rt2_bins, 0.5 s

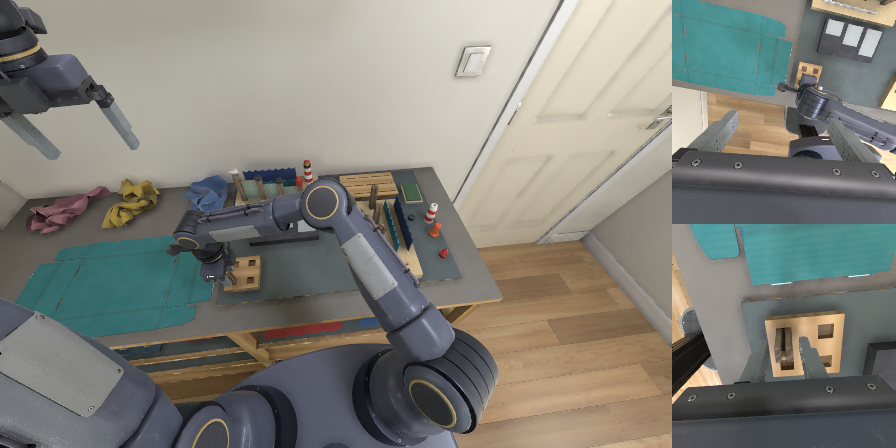R 441 214 72, 0 0 -100, 99 -11 0, 36. L 482 294 497, 0 0 -100, 0 -100 0, 110. Base. Head -13 52. Camera 47 -15 745, 60 -14 -79, -22 -97 0

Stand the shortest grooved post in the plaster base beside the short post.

0 128 128 129 128 128 128 255 128 128 128 128 128 128 0 128 128 128 128 128
